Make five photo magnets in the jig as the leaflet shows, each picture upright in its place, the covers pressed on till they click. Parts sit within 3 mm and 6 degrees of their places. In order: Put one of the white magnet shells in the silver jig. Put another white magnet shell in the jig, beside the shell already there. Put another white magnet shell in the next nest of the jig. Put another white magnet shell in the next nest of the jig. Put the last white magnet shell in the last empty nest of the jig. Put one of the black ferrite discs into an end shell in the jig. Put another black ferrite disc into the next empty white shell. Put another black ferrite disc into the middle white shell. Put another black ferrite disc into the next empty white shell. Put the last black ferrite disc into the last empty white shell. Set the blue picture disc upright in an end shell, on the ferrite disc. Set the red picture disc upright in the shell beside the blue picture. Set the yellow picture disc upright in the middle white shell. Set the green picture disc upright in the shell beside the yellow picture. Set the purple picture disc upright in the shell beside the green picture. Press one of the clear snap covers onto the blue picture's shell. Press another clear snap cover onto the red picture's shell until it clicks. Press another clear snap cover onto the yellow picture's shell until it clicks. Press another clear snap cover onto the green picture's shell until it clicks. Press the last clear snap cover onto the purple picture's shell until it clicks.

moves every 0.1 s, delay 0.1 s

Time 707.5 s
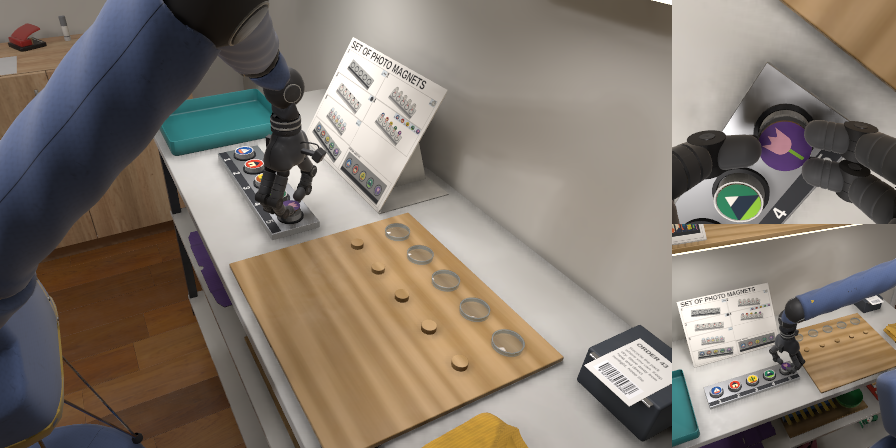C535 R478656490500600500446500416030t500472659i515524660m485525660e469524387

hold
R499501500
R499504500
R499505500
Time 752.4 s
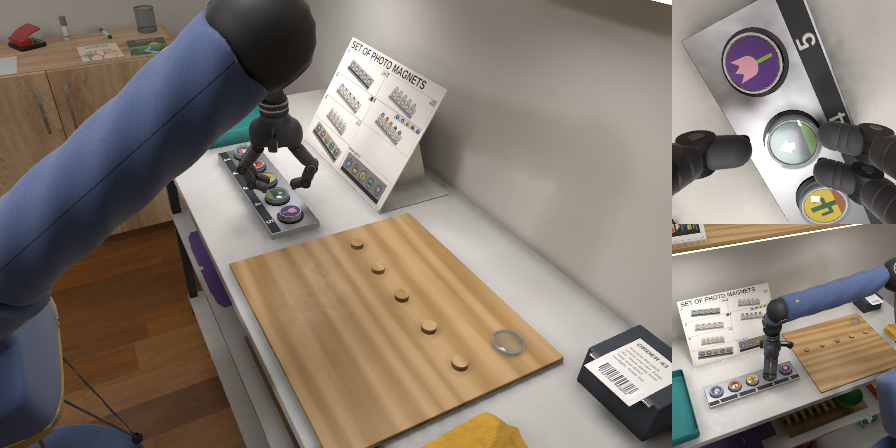C535 R472652503500600500400500505046t500465657i515533660m485534660e480539397

R535492464e507498465
R536496463e507499465
R536498462e507502465
R536499462e507504466
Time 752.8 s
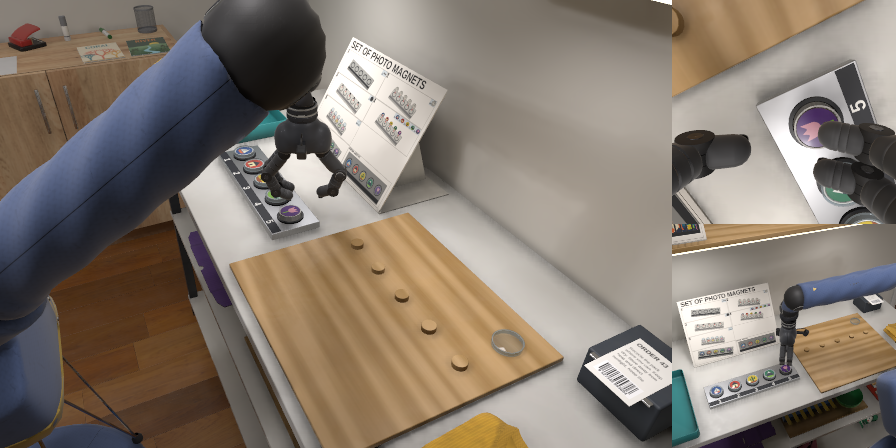C535 R487649488500600501400500505047t500464658i515534660m485534660e483538381

R536499462499501499500e506504468
R537499462e505504468
R536499463e504505470
R536499463e503505471
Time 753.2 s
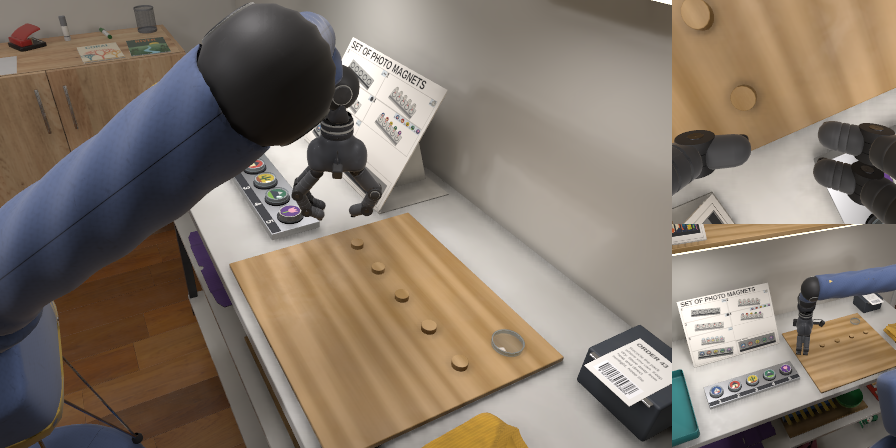C535 R504649470500600501400500505047t500464658i515534660m485534660e485539365

R536498462e502504472
R536498462e501505473
R536499462e501506475
R536499462499501499500e501506477
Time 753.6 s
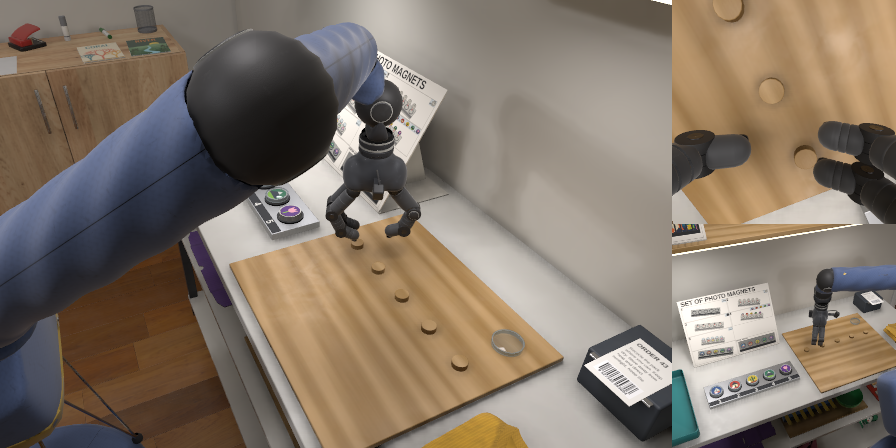C535 R521649453500600500400500505047t500464658i515534660m485534660e485541351

R536498463e501505479
R536499463e501506481
R536499462e501506482
R537498462e501506484
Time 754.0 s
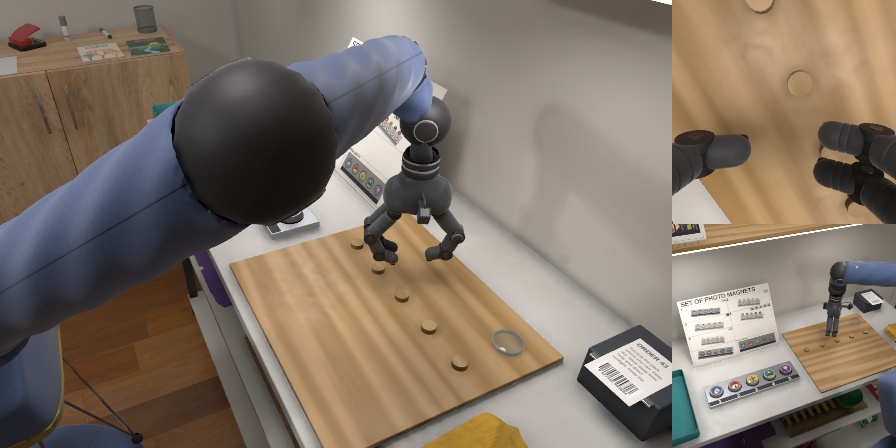C535 R537649436500600500400500506047t500464658i515534660m485534660e485543341

R537498462e501506486
R535499463e501506488
R536499462499501499500e502507490
R536500463e503508493
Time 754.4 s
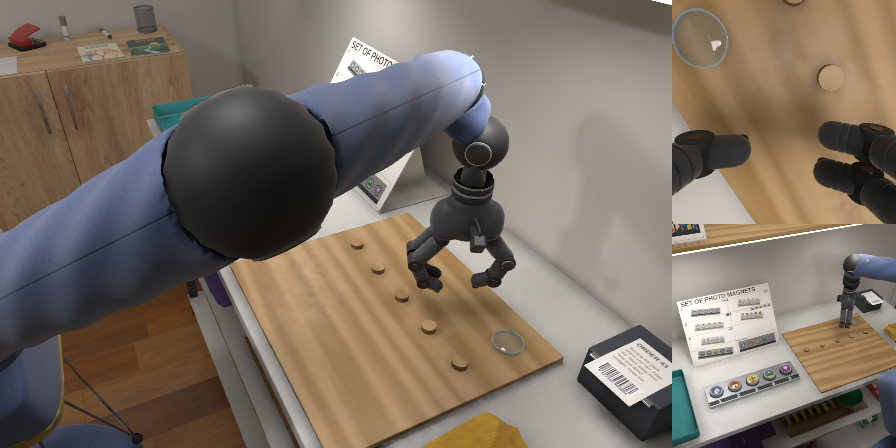C535 R554649418500600500400500506047t500464658i515534660m485534660e485545333

R535503464e504509495
R531509467e506511495
R524513474500501499500e508513497
R514515485
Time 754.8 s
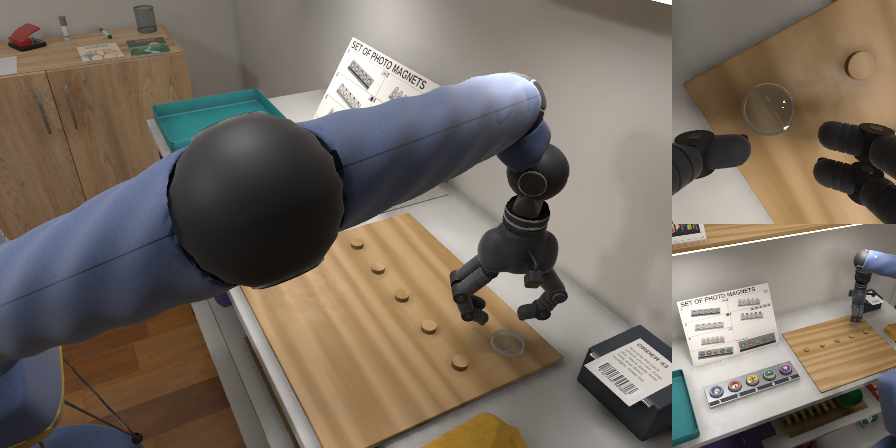C535 R568653403499600500400499507047t500464658i515534660m485534660e486548330

R505514494
R500507500
hold
hold
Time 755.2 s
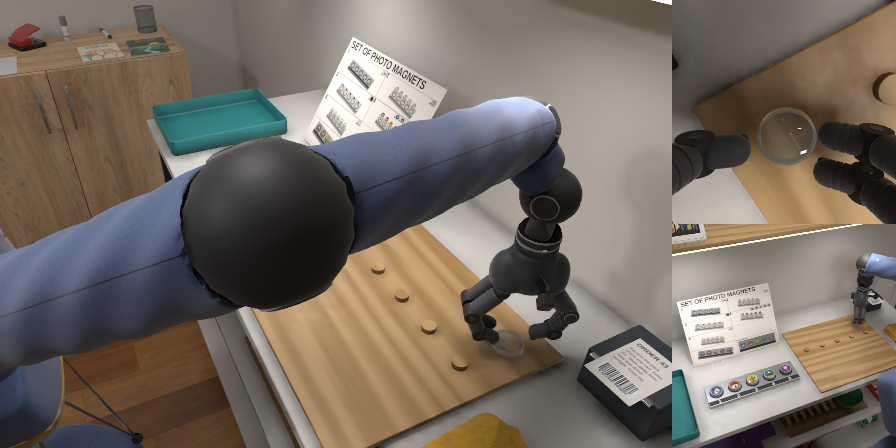C535 R571658400500600500400500508047t500464658i515534660m485534660e488552328

hold
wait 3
R498498501
hold
hold
